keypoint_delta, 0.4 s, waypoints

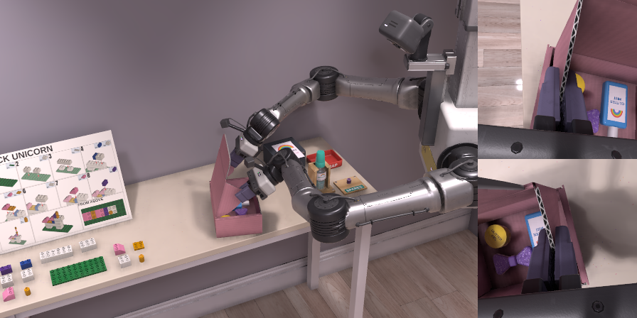R -62 1122 1701, -62 79 -3, -2 2 100, 2. L -36 1135 1529, -82 55 -15, -19 -2 98, 2. Base. Camera 1281, -2 55 84, 100 4 0

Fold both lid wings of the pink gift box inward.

R543549508456454496455454486 L532558499472440497469440505 B500500500
